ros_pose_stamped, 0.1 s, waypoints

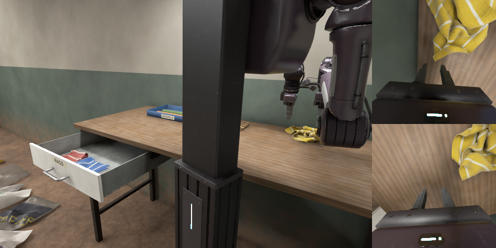R 397 -111 972, 0 0 -100, 100 -3 0, 37. L 563 89 941, 21 5 -98, -93 -30 -21, 33. Base. Camera -515 -378 1202, 62 73 -28, 76 -65 0
right_pose: {position: {x: 0.3968, y: -0.1115, z: 0.9721}, orientation: {x: -0.719, y: -0.695, z: 0.001, w: 0.002}}
right_gripper: {position: 0.0371}
left_pose: {position: {x: 0.5625, y: 0.0886, z: 0.9411}, orientation: {x: -0.802, y: 0.588, z: -0.070, w: 0.080}}
left_gripper: {position: 0.0333}
base: {forward: 0.0000, left: 0.0000, turn_left: 0.000}

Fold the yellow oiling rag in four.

right_pose: {position: {x: 0.3970, y: -0.1110, z: 0.9721}, orientation: {x: -0.719, y: -0.695, z: 0.002, w: 0.001}}
left_pose: {position: {x: 0.5623, y: 0.0917, z: 0.9362}, orientation: {x: -0.799, y: 0.591, z: -0.100, w: 0.057}}
left_gripper: {position: 0.0303}
base: {forward: 0.0007, left: -0.0001, turn_left: 0.000}
